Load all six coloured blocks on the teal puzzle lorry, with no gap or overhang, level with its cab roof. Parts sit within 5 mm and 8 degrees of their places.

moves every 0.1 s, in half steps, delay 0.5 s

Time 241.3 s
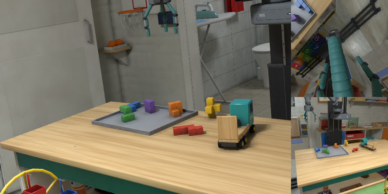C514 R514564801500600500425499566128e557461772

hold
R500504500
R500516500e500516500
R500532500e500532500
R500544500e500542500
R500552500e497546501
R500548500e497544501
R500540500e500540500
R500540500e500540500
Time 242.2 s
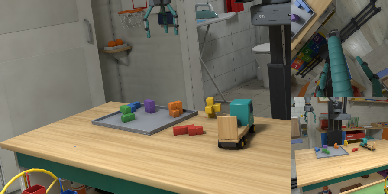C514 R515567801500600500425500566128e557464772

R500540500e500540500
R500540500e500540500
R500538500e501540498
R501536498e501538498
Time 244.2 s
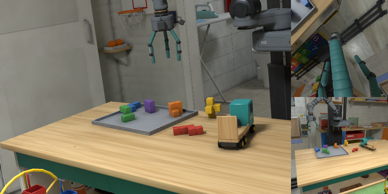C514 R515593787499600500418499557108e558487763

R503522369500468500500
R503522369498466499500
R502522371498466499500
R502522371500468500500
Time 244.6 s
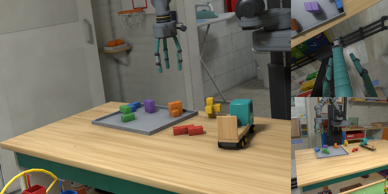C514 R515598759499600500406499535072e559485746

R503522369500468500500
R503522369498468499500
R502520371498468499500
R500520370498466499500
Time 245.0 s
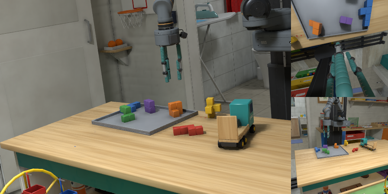C514 R516603731500600500401500511048e559487730

R500522370497466501500
R501524368497468501500
R502522371497468501500
R502524373497468501500
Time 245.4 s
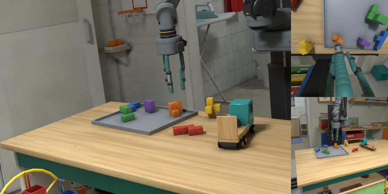C514 R517607703500600501401501487048e558493713

R500528379497470501500
R499528401497476501500
R499524435497482501500
R497514468
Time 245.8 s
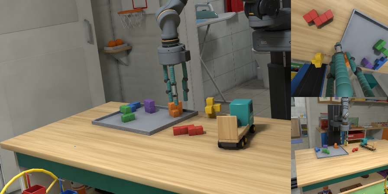C514 R518612674500600501407501463048e558502696

R497508489497498501500
hold
R498502499
hold
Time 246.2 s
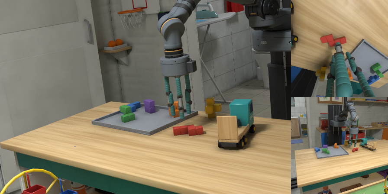C514 R519618653500600501416501446048e558513684

hold
R503512499
R505526497
R505540497
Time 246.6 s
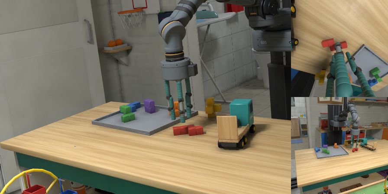C514 R519619652500600500416500446048e558515683

R503546499
R500534500
R500518500
R500506500
hold
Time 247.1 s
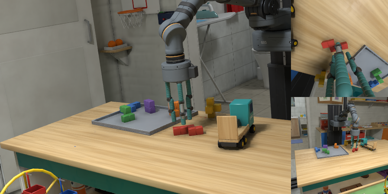C514 R519623651500600500416500446048e558518682

hold
R500500500500500500482
hold
hold
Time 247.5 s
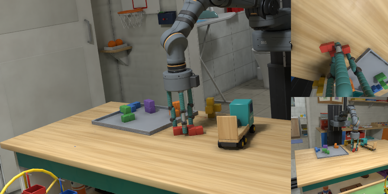C514 R519629651500600500416500446048e557521681

hold
hold
hold
hold
R500500500500500500490
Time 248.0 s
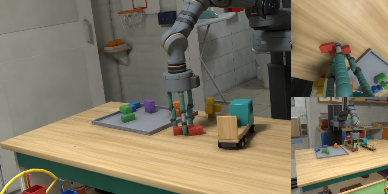C514 R519629651500600500416500446039e557521681

R500498500
R500492500
R500480500
R500468500
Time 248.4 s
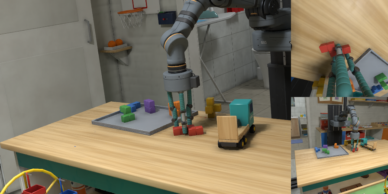C514 R519629651500600500416500446036e557521681

R500466500
R500474500
R500486500
hold
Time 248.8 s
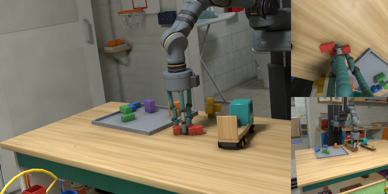C514 R519627651500600500416500446036e557519682

hold
hold
R500484500
R500464500
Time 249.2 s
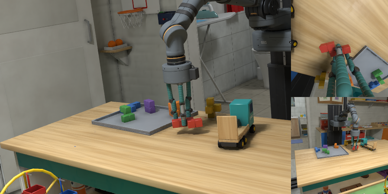C514 R519621651500600500416500446036e558516683

R500428500
R500396500
R503380499501504498500
R511384493501514498500
R531414474501540498500
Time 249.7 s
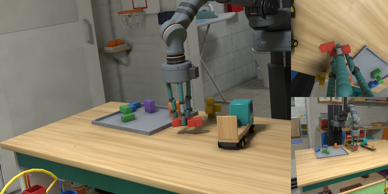C514 R519619651500600500416500446036e559514683

R552448455503568499500e546486472
R566476443503586499500e554496460
R573494439502592501500
R571500440500594500500
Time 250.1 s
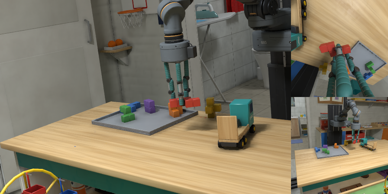C514 R520597651499600499415499447036e563502687

R571500440500596500500
R571500440498596499500
R573500439498594499500
R571498438498594499500
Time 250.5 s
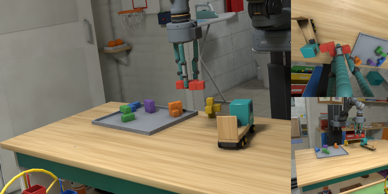C514 R531587641500600500400500497035e574500680

R569502440500594500500
R563522446500586500500
R554546454500572500500
R534582471497546501500
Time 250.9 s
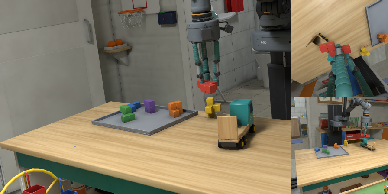C514 R549587627501600499428501569035e585501672

R514608488497520501500e513552477
R503606499
R498586499
R498554499
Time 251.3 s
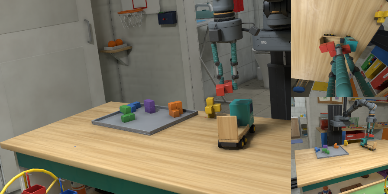C514 R561590616500600500477501597035e594507664

R497526501
R499508502
R500504500
R500502500500502500500
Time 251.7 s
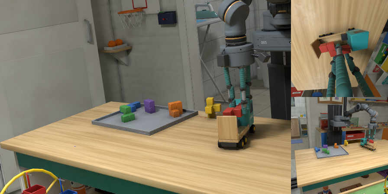C514 R565611614500600499491501600035e595518660

hold
R500500500
hold
hold
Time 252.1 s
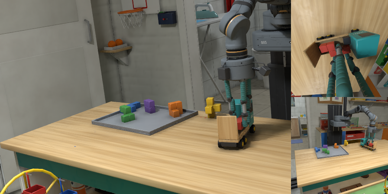C514 R564617614500600498491501600035e594520660

hold
R499500502
R501500504
R501498504502500501500
R500498506
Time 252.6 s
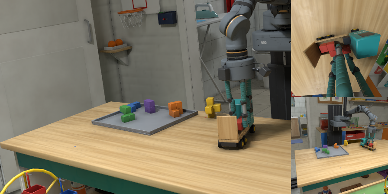C514 R564617614500600499492501600035e594520659

R501502504
R501506503
R499508502
R497508501
R497508501
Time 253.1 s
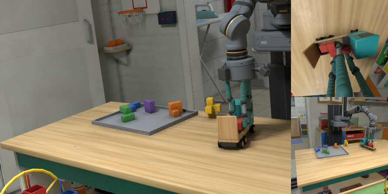C514 R564617615500600499492501600035e595519660

R499508502
R499508502
R502506501
hold
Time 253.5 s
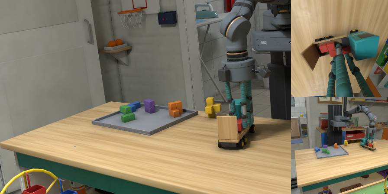C514 R564619615500600500492500600035e594520660

hold
R500500500
hold
hold
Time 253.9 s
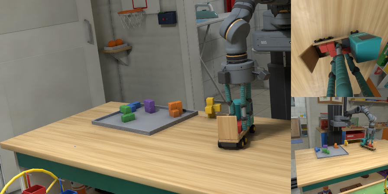C514 R564620615500600500492500600035e594521660

hold
R500500500500500500514
R500500500500500500507
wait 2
R500498500
R500490500
R500474500
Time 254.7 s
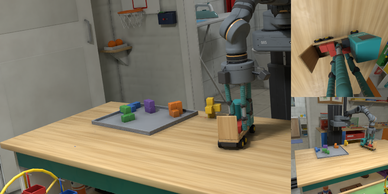C514 R564620615500600499492500600042e594521660

R500448500
R500426500
R500420500
R500430500
R500454500
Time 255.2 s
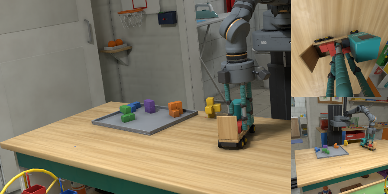C514 R564619615500600499492500600043e594519660

R500478500
R500492500
hold
hold
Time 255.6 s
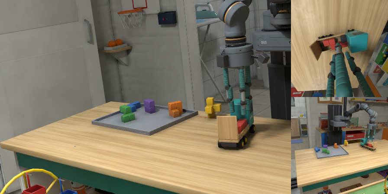C514 R564603615499600499492501600043e596510663

hold
B500497500
B500487500
B500472500
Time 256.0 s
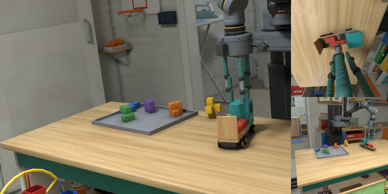C514 R564599615500600499492501600043e596509663

B500457500
B500449500
B500449500
B500456500
B500469500
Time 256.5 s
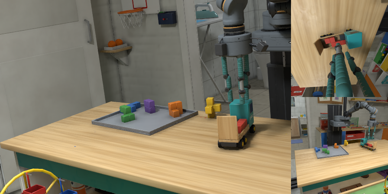C514 R562599617499600500492500600043e592509667

B500487500
hold
R506502495
hold
